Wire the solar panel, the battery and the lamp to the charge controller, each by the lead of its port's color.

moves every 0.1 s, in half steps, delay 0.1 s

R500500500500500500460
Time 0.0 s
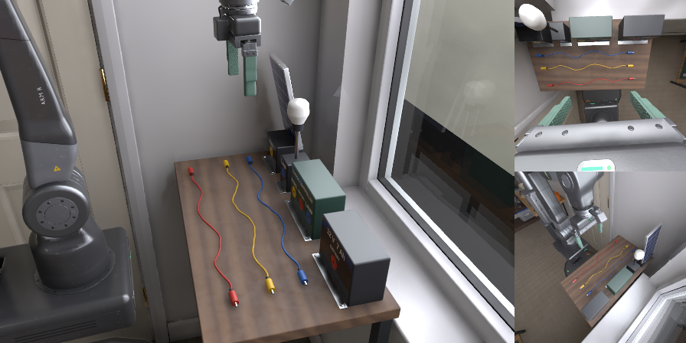C531 R497577455500600500529500404110e407519433

R499504506500498500460
R500510513502494499460
R500528536500482497500
R500552564501466494460
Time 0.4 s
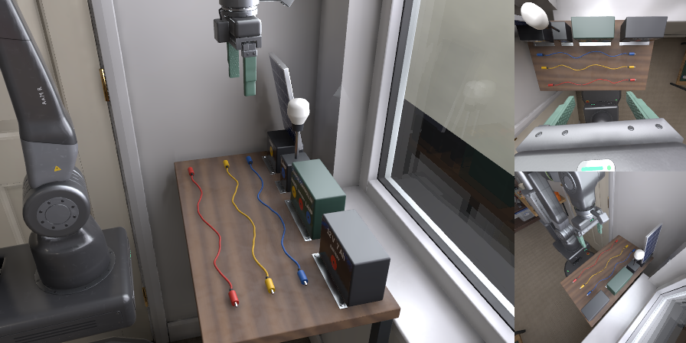C531 R497579457501600501533500405085e407519433

R500572590504454492460
R500582602505446491475
R499584608505444491500
R499586611505444491500
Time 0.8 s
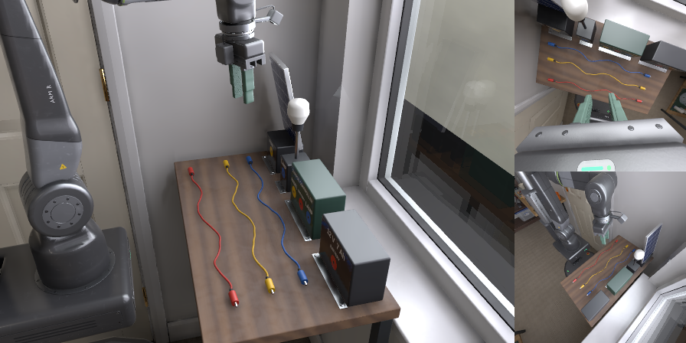C531 R497597479506600504567499426030e412519438

R499586611507444492500
R499586611509444493500
R497586609511444494500
R497586609511444494500
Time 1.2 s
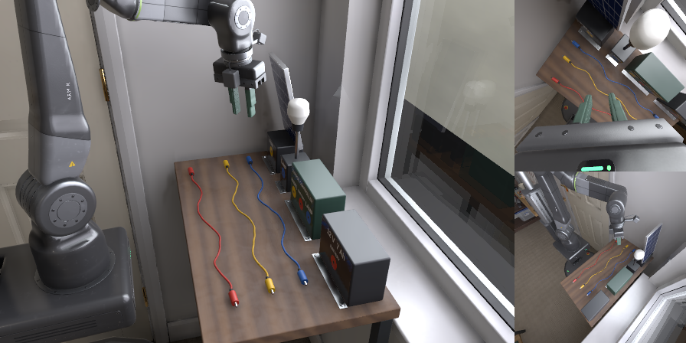C531 R496613500508599511589498455030e419520445

R497588609510444497500
R499588611510444497500
R500596610510444497500
R504608604512446498500
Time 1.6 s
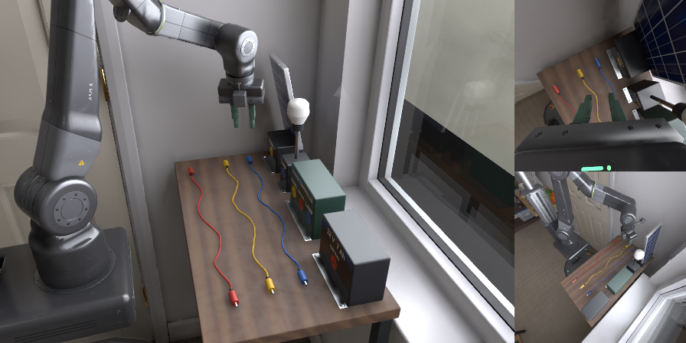C531 R495633524504598520600497494030e430526461

R510608587510456500500
R514596560507470499500
R512568531504484499500
R509536511
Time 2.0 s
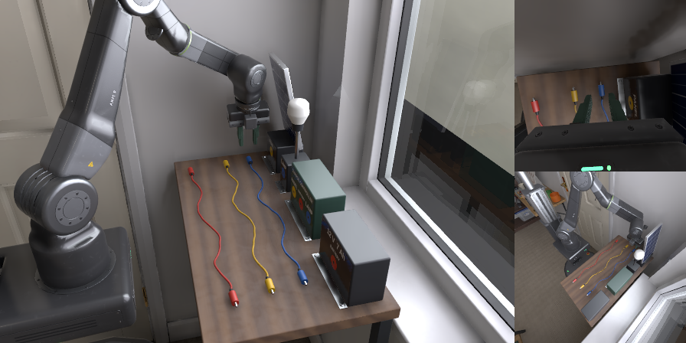C531 R497655541497597525597497522030e442537479

R503512500
hold
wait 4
R499496496
hold
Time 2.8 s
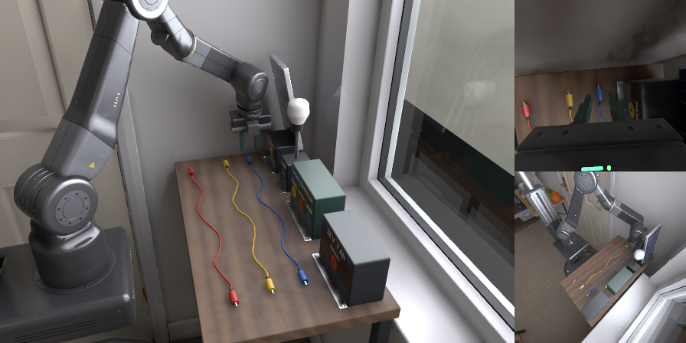C531 R498658541497597525597497523030e445540483

hold
hold
R499502498500500500492
R498508497
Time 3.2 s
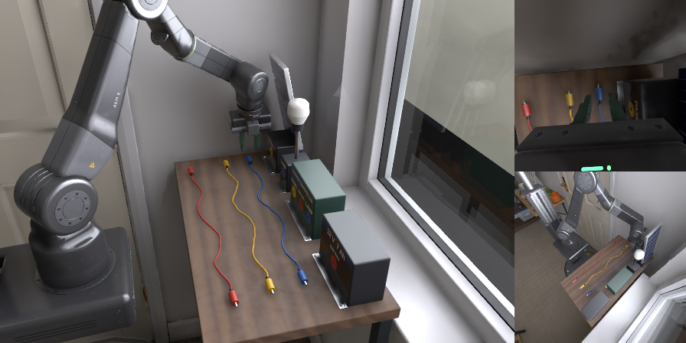C531 R498658541497597526597497523030e445540482

R498520497501500502500
R498532497
R499540496
R498540497
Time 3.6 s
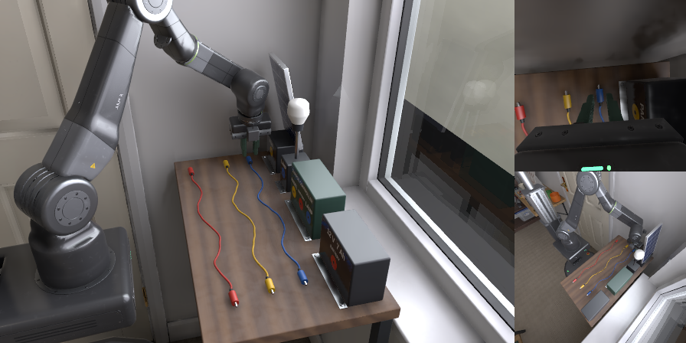C531 R498663541496597526597497523022e446541484

R498526497500500503500
R498512497
R499502498500500500500
hold
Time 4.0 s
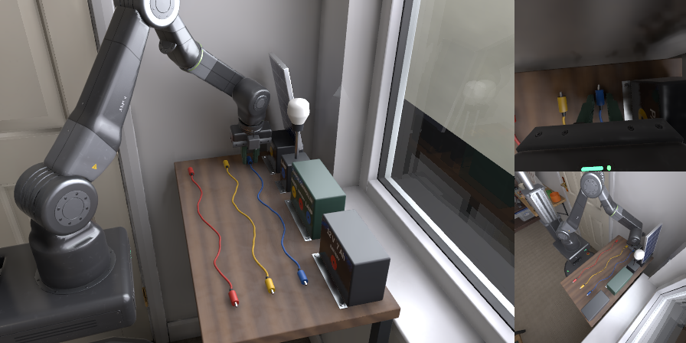C531 R498669541495597525597499523022e449544487

hold
R499498496500500500478
hold
R499498498
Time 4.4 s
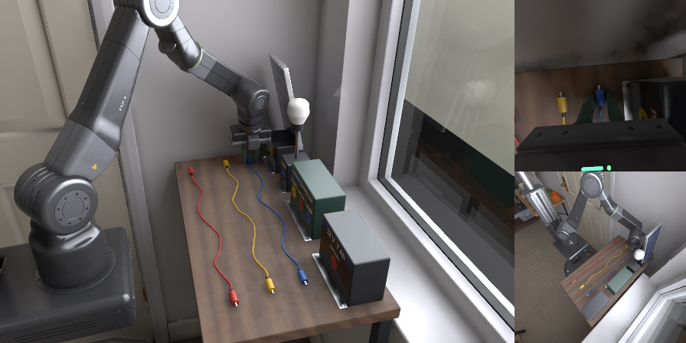C531 R498669541495597525597498523021e449544487

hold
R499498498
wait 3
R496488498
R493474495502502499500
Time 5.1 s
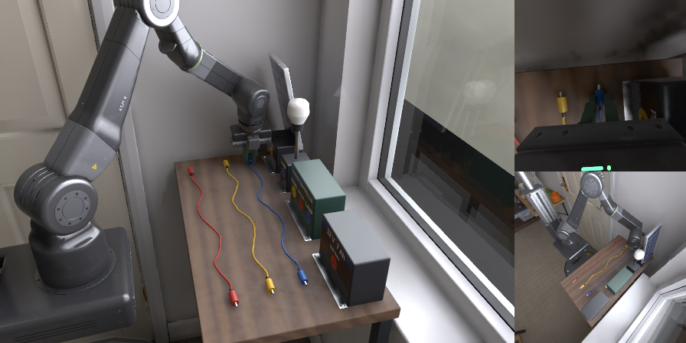C531 R498668541495597525597499523013e449544487

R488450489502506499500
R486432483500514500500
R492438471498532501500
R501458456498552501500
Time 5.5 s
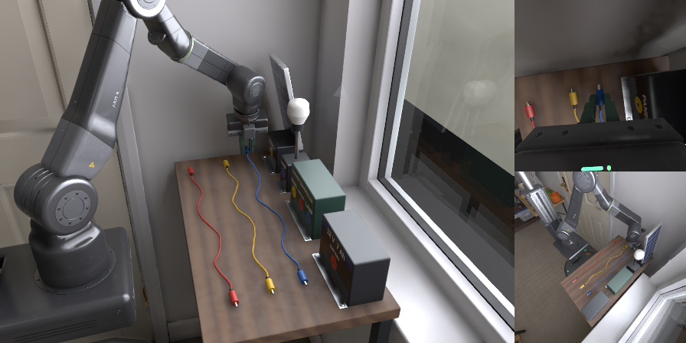C531 R496657538498597526599498515015e444539481

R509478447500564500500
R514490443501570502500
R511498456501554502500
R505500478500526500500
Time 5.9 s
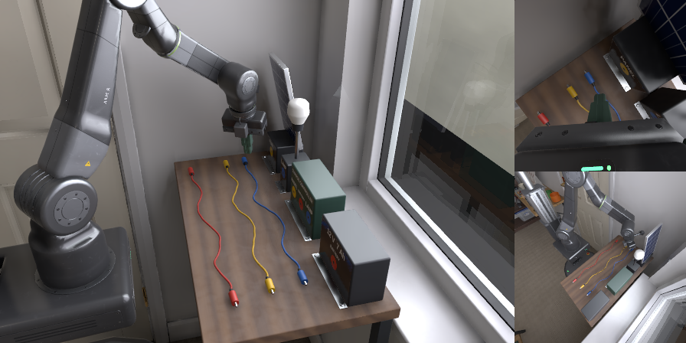C531 R498654527509597524594500466000e439532473

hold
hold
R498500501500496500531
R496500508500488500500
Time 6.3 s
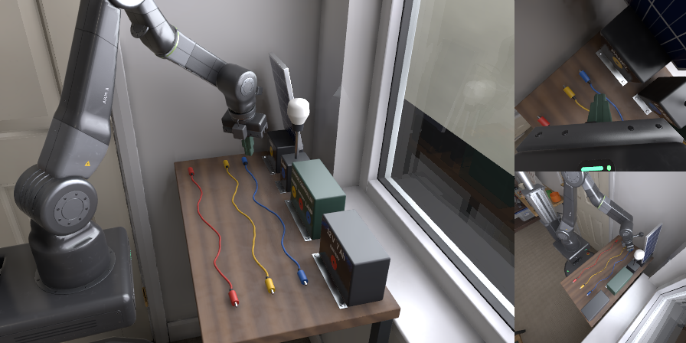C531 R498654526510597524593499463000e439532473

R495502522500472500500
R492506535500456500500
R491510543501446502500
R491514543501446502500
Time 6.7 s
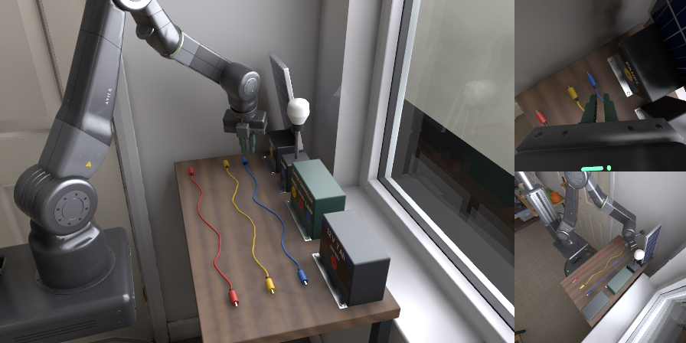C531 R497655532504597525599499487023e440534475

R492526532500460500500
R494538518500476500500
R497548505
R499548498
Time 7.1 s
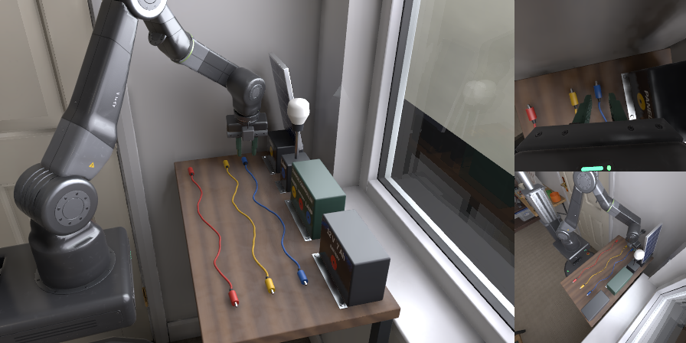C531 R496662538497597525599500513031e444539482

R500536497502500499500
R499520498502500499469
hold
hold
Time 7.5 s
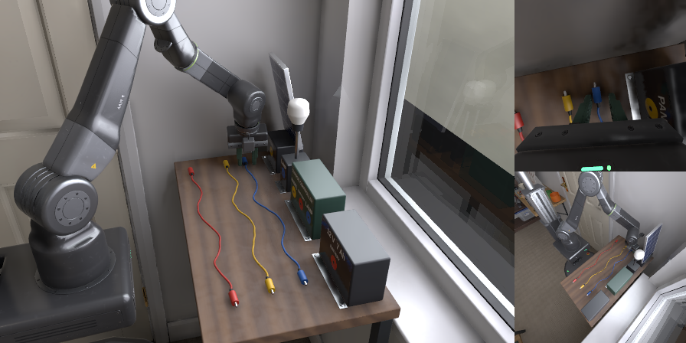C531 R496669538497597526599500513030e448543485

hold
hold
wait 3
R498490497
R498476497
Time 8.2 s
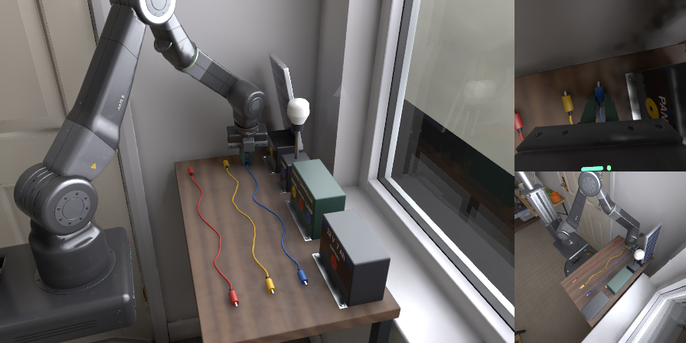C531 R496669538497597526599500513013e448543486

R497452492500504500500
R497434487500512500500
R500438472500530500500
R506454457500548500500
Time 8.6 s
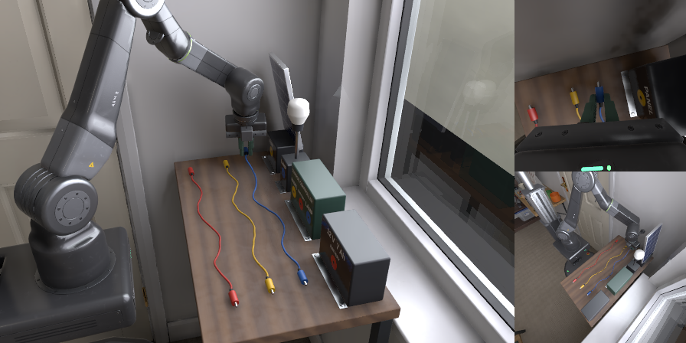C531 R495658537499597526600499506013e444538481

R512476447500560500500
R514490440500566500500
R514498438500568500500
R514498438500570500500
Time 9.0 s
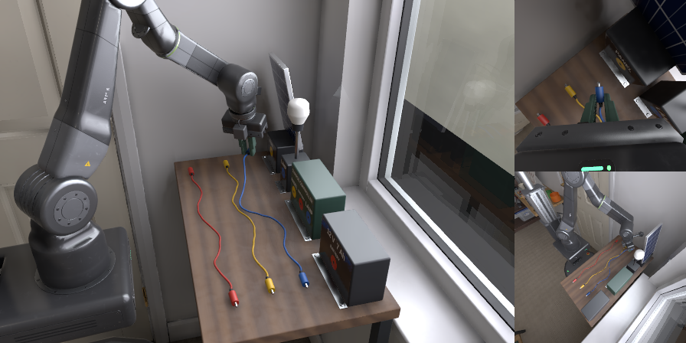C531 R498654525510597524592500462013e439532473

R514500438500570500500
R514500438500570500500
R514500438500568500500
R517502441500568500500
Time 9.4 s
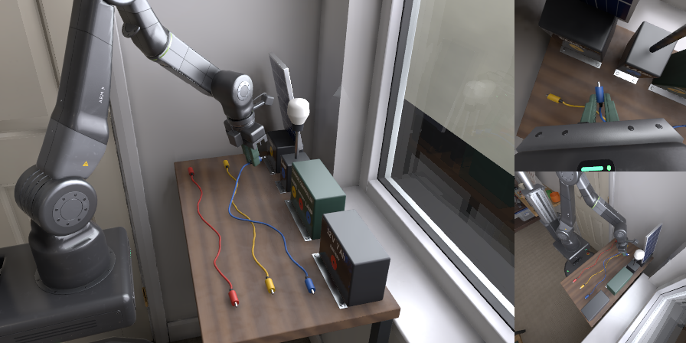C531 R502654510521597515557500418013e437530467

R521508450500560500500
R527514460500548500500
R528520478500530500500
R527520492500514500500
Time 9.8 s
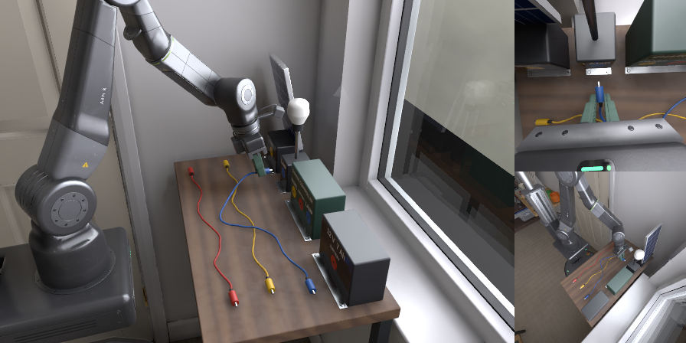C531 R507656502525597507526501403013e439530467

R517514499
R510508500
hold
hold
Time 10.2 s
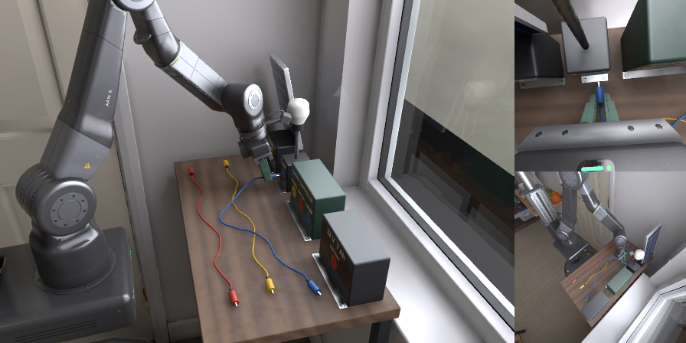C531 R511659502525597506523500403013e443533470

hold
hold
hold
R497498500
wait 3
R502498499
R505498496
R508500497
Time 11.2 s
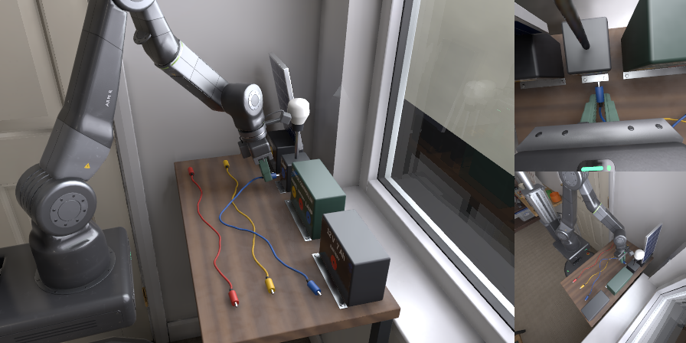C531 R511659503525597506523500403013e444533470

R509500498499498498500
R507498499
R508498501500500500500
R511498501
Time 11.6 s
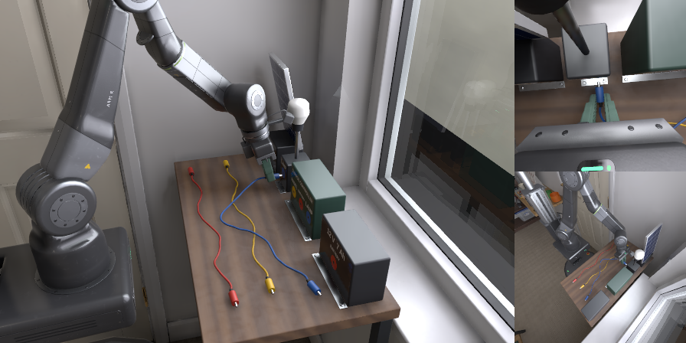C531 R513659502525597506524500403013e444533470

R516500500
R516498500
R521498504
R525498506
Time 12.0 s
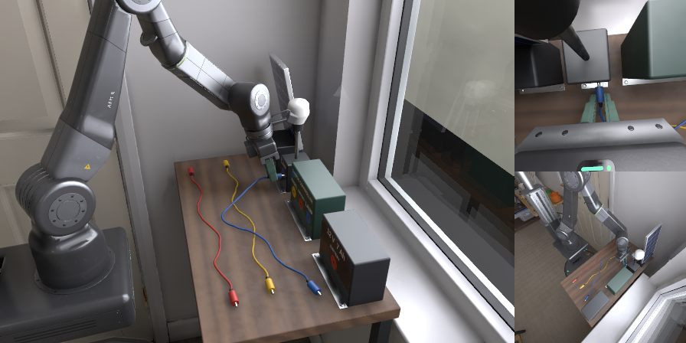C531 R514659503524597506524500403013e446534470

R528498506
R528498506
hold
R518498504
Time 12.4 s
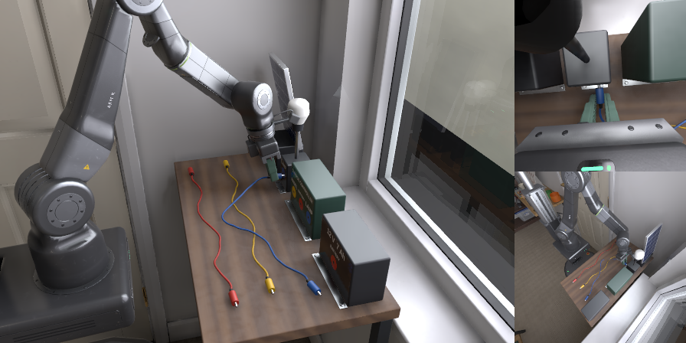C531 R515660503522597505523500403014e447535471

R511498501
R507498499
R504498499
hold
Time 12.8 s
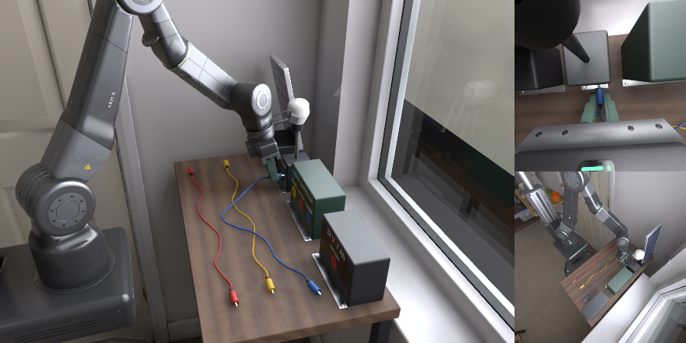C531 R515660503524597506523500403013e446535471

hold
R510496500
R514496502
R520496502
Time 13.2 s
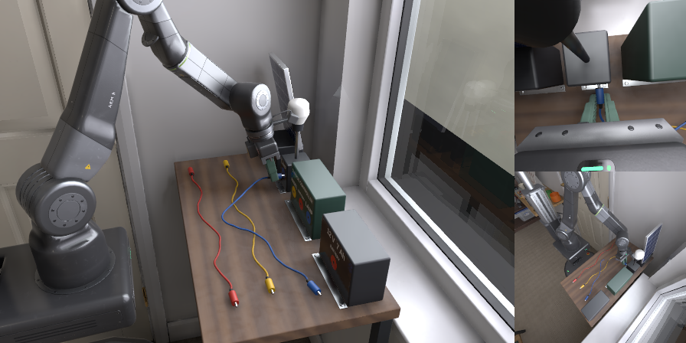C531 R515660503524597506523500403013e446534471

R524498504
R527498504
R529498505
R529498505
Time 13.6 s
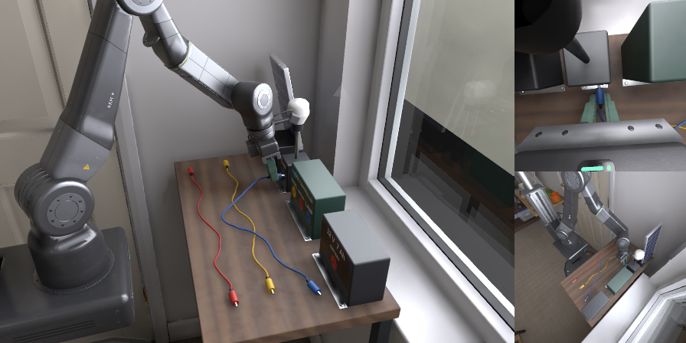C531 R515660503522597505524500403014e447535471

hold
R518498504
R511498501
R504496499
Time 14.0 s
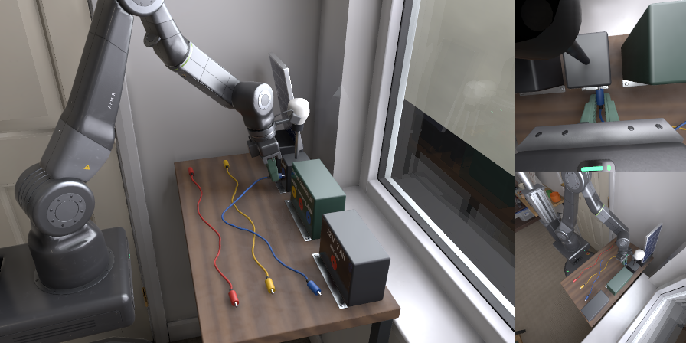C531 R515660503523597505523500403013e447535471

R502496499
hold
hold
R507496499
R513498500
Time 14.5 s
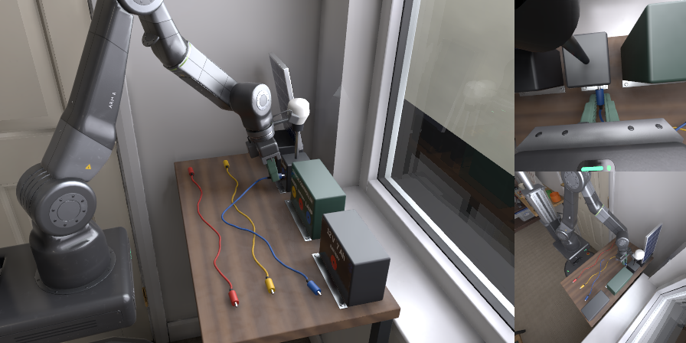C531 R515660503524597506523500403013e446534471

R518498504
R524498504
R528498506
R531498506
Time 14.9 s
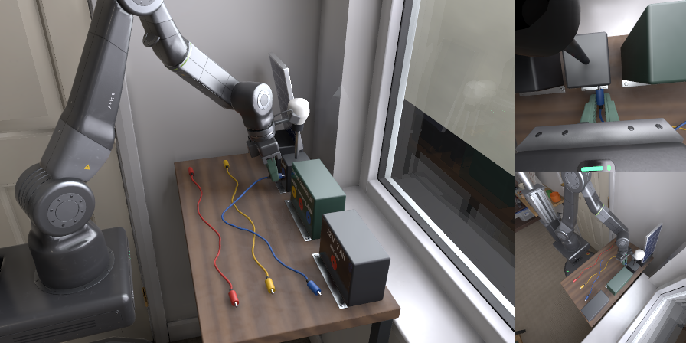C531 R515660503523597505523500403013e447535471

R532498508
R528498506
R518498504
R508498501
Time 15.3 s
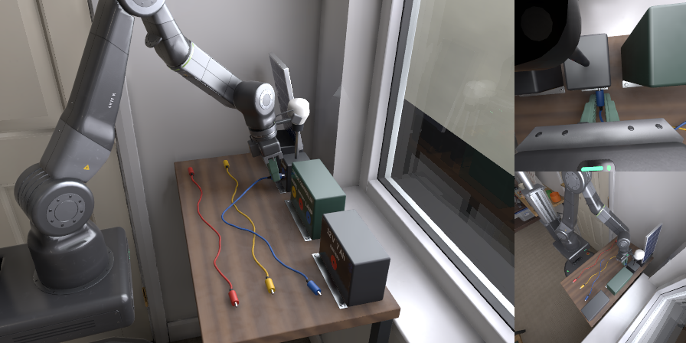C531 R516660503522598505523500403014e448536471

R503496500
R499496498
hold
hold
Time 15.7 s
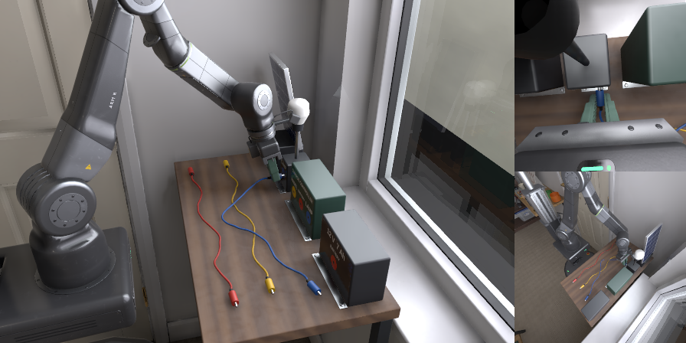C531 R516660503524597506523500403013e447535471

R497498500
R494498502500500500500
R488498504500500503500
R481498508499500506500
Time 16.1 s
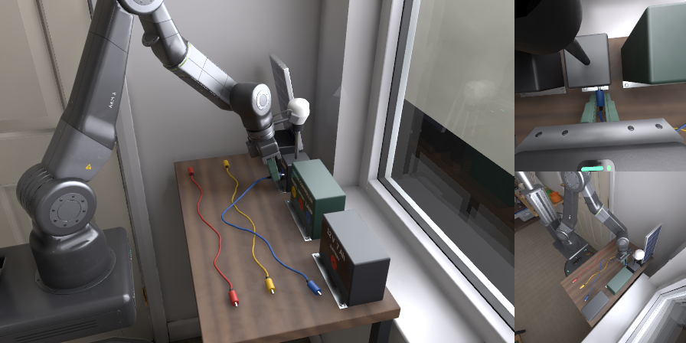C531 R515660503525597506523500403013e446534471

R477498510499500506500
R479498509499500506500
R484498505
R491498502500500503500
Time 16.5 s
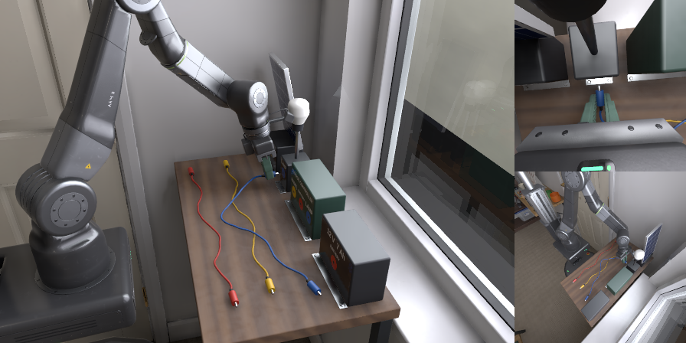C531 R511659505521598505523500403013e445534471

hold
hold
hold
R503500498
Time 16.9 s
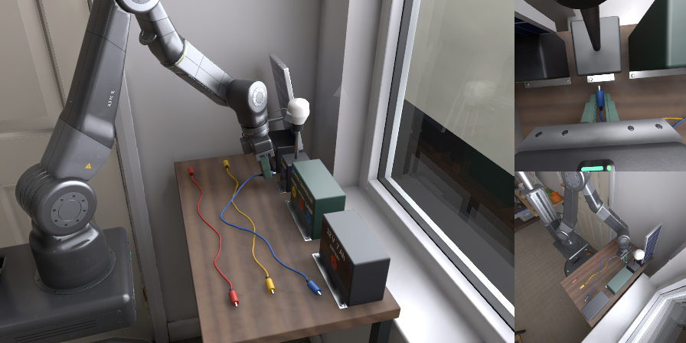C531 R510659506520598505523500403013e444534472

R508500497
R512500498
R513500500
R513500500
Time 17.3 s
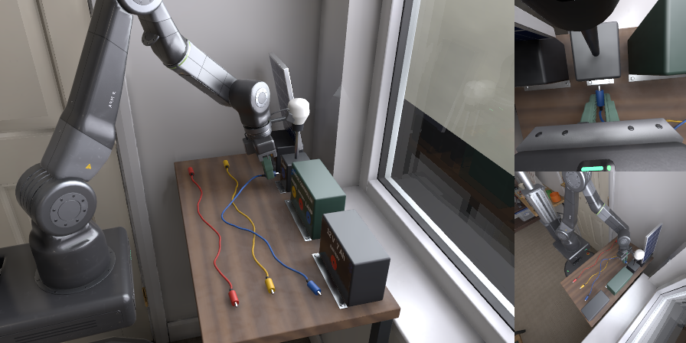C531 R512660506520598505523500403013e446535472

R514500502
R514498502
R514498502
R515498503
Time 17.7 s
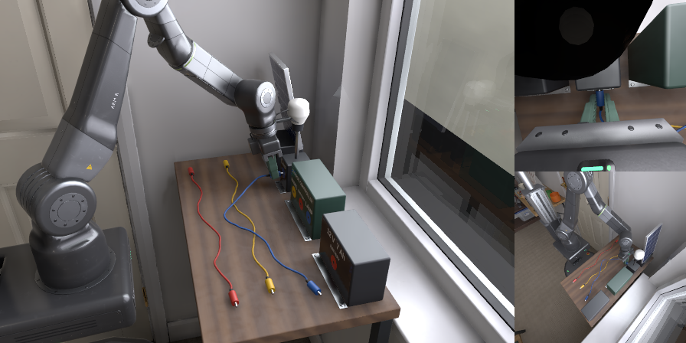C531 R515660506520598505523500403014e448536473

R519498505
R519500505
R518500506
R514500504
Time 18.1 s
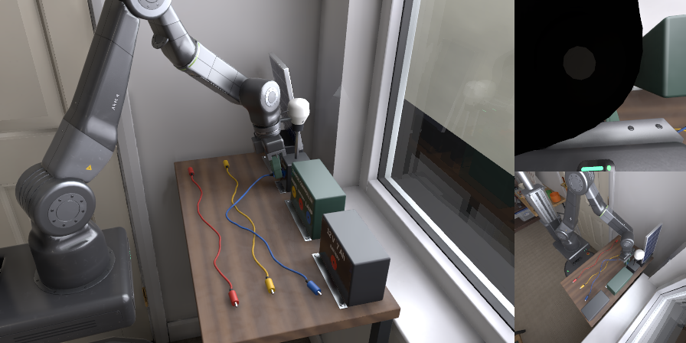C531 R517660507518598504523500403013e449537473

hold
R508500504
R501500502
R497500500
R494500499
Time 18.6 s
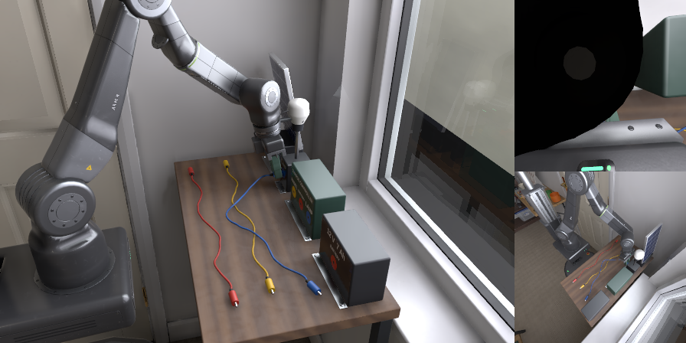C531 R517660507519598504523500403013e449537473

R494500499
hold
hold
R499498498500500500500
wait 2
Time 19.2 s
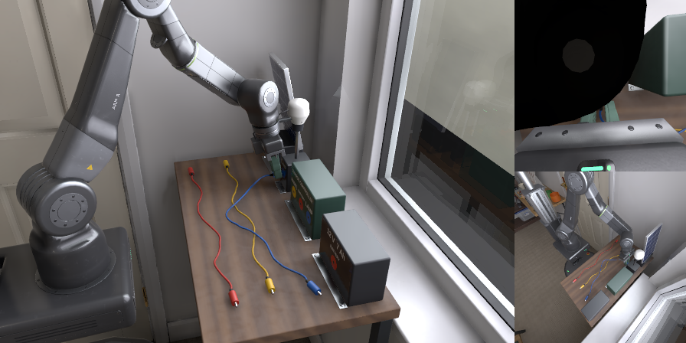C531 R517660507520598505523500403013e449536473

R497498500
R499498498
hold
hold
hold
R499498498500500500517
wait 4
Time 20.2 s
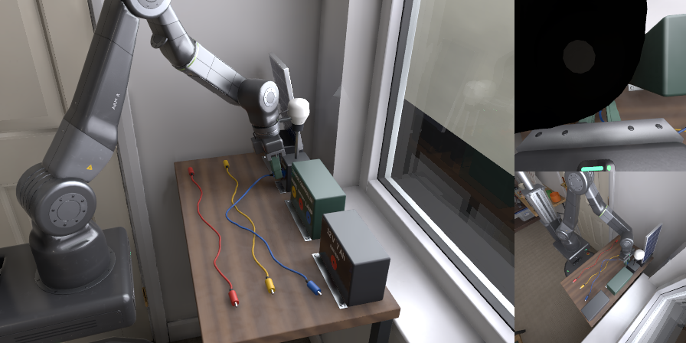C531 R517660507520598504523500403030e449537473

hold
hold
R494494499
R492488499
R485476497
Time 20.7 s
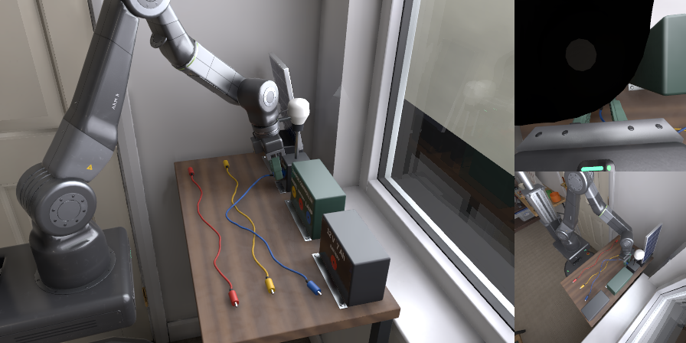C531 R517659507520598504523500403030e448536473

R473466496500496500500
R451470496500490500500
R434480501500480500500
R433490515500462500500
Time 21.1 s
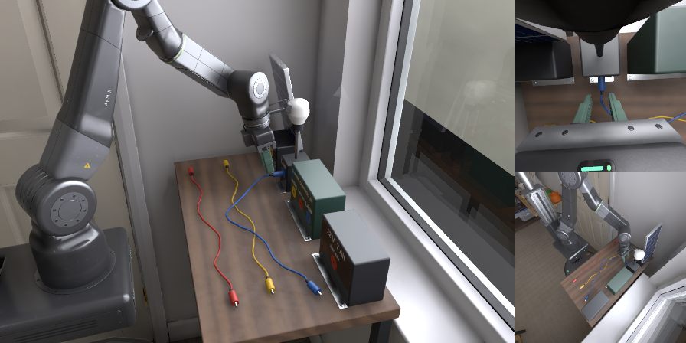C531 R507653506520598506531500405030e440531468

R442496530502448499500
R453498540502440499500
R462498545502436499500
R466498547502434499500
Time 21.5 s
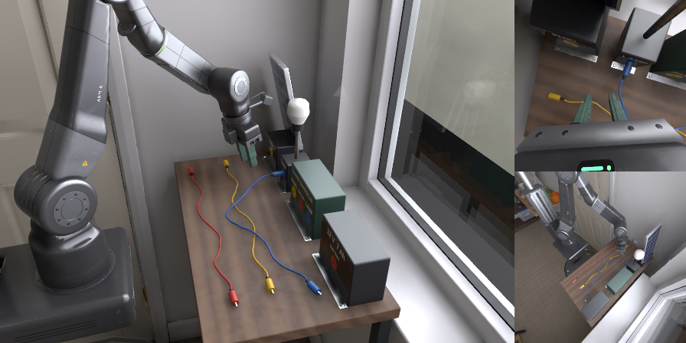C531 R497653513517598513563500422030e435529468

R465500546502434499500
R463500547503434500500
R465498546503434500500
R465498546503432500500
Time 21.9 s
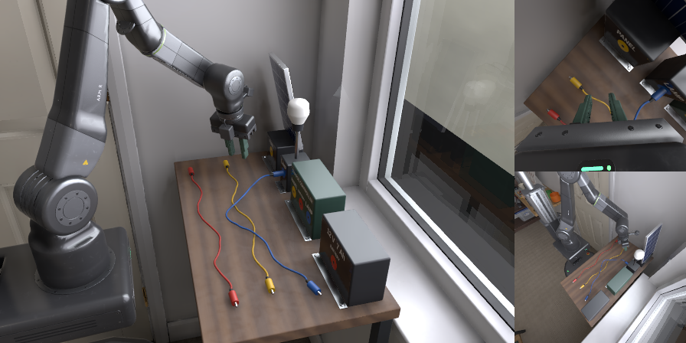C531 R490653523509597521592500461030e434530470

R464502544504434499500
R465508540503438500500
R470514536503444500500
R477518526503460500500
